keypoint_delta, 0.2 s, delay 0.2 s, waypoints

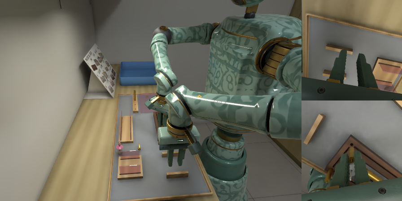R 64 469 618, 0 100 -1, -83 1 55, 10. L 87 436 388, 1 100 0, -99 1 -11, 20. Base. Camera 570, 1 49 87, 100 -3 0

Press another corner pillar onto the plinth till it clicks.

R501502500489501506507501494 L500500499500500503500500502 B499500500
